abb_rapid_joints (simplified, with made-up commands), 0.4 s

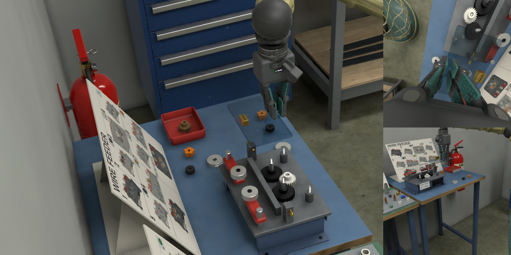R joints 127 50 73 99 -65 -98 -26, 711 -270 191, -1 0 -100, 96 -28 -1, 10. Torso joints 445. Camera 1400 611 1009, -37 -70 -61, -84 53 -11
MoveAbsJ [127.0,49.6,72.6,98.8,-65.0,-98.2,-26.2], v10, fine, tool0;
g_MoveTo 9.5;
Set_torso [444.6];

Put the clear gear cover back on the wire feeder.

MoveAbsJ [124.7,41.4,74.4,95.9,-63.7,-95.4,-21.4], v300, fine, tool0;
g_MoveTo 0.0;
